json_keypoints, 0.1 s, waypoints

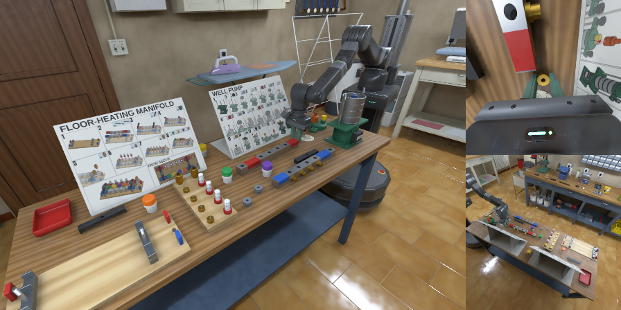R 784 -80 793, 0 0 -100, -18 -98 0, 24. Base. Camera 1655 383 1297, -59 -61 -52, -70 71 -4
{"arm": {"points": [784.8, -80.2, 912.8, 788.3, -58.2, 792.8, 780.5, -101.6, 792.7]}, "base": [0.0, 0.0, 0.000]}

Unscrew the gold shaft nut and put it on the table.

{"arm": {"points": [784.7, -80.0, 912.3, 789.3, -50.5, 792.4, 778.9, -108.8, 792.3]}}
